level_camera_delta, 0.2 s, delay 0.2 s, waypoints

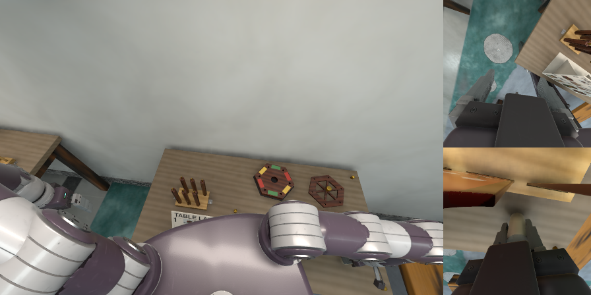R 567 972 64, 0 100 1, 98 0 21, 36. L -481 615 174, 1 100 -1, 98 0 21, 94. Base. Camera 1021, 0 83 56, 100 0 0

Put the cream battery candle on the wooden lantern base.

R500475501499500500495 L500500500501500501500 B501500500
